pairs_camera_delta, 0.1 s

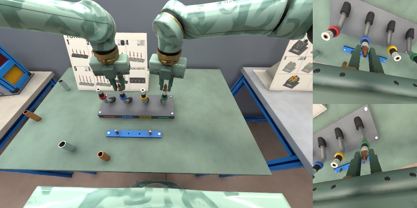R 36 -65 439, 0 59 81, 98 18 -12, 19. L -145 -69 440, 0 59 81, 100 -6 5, 19. Base. Camera 508, 0 -59 -81

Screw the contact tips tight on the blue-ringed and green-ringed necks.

R: position x=+0 y=+0 z=+0 rotation rx=+0.0 ry=+2.9 rz=+3.5 grip=-19 | L: position x=+0 y=+0 z=+0 rotation rx=-0.1 ry=+2.5 rz=+3.4 grip=-19
